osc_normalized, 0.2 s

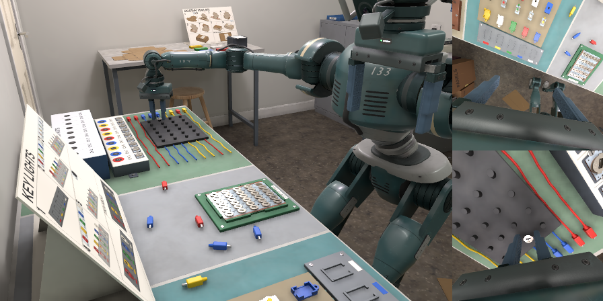R 435 -631 31, -1 -1 -100, 75 -66 0, 26. L 456 322 307, 0 0 -100, 0 -100 0, 110. Base. Camera 950 663 501, -48 -77 -41, -84 54 -3

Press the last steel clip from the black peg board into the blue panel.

[-0.001, 0.001, -0.014, 0.000, 0.000, 0.000, 0.52, 0.000, 0.000, 0.000, 0.000, 0.000, 0.000, -1.00, 0.000, 0.000, 0.000]
